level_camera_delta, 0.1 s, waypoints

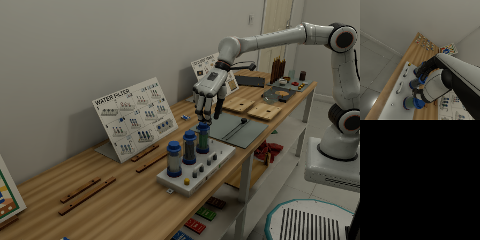R 126 506 1049, -1 100 -1, -69 -1 -73, 40, tips 21 36 177, 34 97 178, 8 97 178, -14 57 94, -30 55 85. Base. Camera 1517, 0 44 90, 100 0 0

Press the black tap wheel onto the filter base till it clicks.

R590530650501559499499t500501500i500500500m500500500r500500499l500501499 B500499500
